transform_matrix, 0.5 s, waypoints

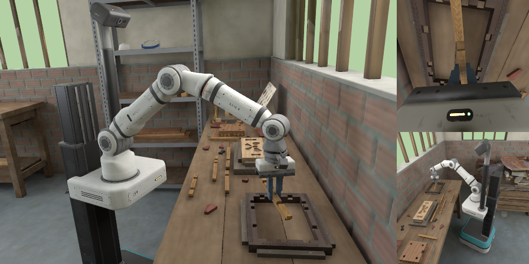R 722 -1 92, 0 0 -100, -83 -55 0, 15. Base. Camera 934 -837 554, -48 83 -28, 87 48 -5
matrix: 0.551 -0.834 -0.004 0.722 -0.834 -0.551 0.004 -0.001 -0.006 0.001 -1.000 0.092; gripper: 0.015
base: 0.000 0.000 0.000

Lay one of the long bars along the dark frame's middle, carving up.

matrix: 0.371 -0.929 0.003 0.738 -0.929 -0.371 0.001 -0.015 0.000 -0.003 -1.000 0.055; gripper: 0.000
